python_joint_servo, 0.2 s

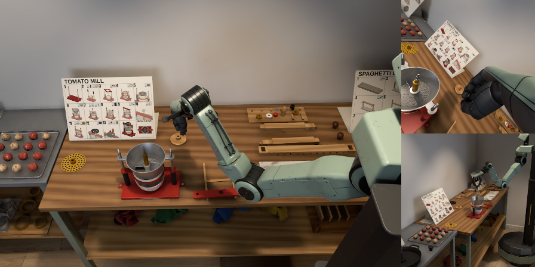R joints -62 42 105 -24 -114 21, 431 526 1093, 1 0 -100, 91 41 0, 11, tips 19 40 149, 30 67 149, 8 73 149, -14 52 67. Torso joints 623. Base. Camera -423 375 1948, 70 7 -72, 8 -100 -2
arm.servo_j([-1.079, 0.727, 1.829, -0.417, -1.981, 0.371])
arm.gripper.move(0.011)
arm.move_thumb(0.019, 0.040, 0.149)
arm.move_index(0.030, 0.067, 0.149)
arm.move_middle(0.008, 0.073, 0.149)
arm.move_ring(-0.014, 0.052, 0.067)
torso.move(0.623)
base.move(0.000, 0.000, 0.000)

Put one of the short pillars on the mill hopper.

arm.servo_j([-1.148, 0.721, 1.833, -0.412, -1.979, 0.374])
arm.gripper.move(0.000)
arm.move_thumb(0.018, 0.050, 0.146)
arm.move_index(0.030, 0.066, 0.149)
arm.move_middle(0.008, 0.065, 0.146)
